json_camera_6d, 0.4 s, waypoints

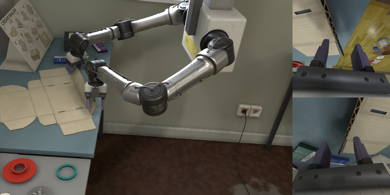R -376 -154 1776, -28 68 68, -68 37 -64, 51. L -229 37 1523, -8 94 34, 99 5 10, 51. Base. Camera 965, 10 -82 -57
{"right": {"position": [-0.376, -0.154, 1.776], "rotation": [0.683, 0.638, -0.356, -0.676, 0.368, -0.638], "gripper": 0.051}, "left": {"position": [-0.229, 0.037, 1.523], "rotation": [-0.081, -0.343, 0.936, 0.994, 0.045, 0.103], "gripper": 0.051}, "base": [0.000, 0.000, 0.000]}

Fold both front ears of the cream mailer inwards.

{"right": {"position": [-0.377, -0.154, 1.776], "rotation": [0.681, 0.639, -0.357, -0.675, 0.361, -0.643], "gripper": 0.041}, "left": {"position": [-0.229, 0.037, 1.523], "rotation": [-0.081, -0.343, 0.936, 0.994, 0.045, 0.103], "gripper": 0.041}, "base": [0.000, 0.000, 0.000]}
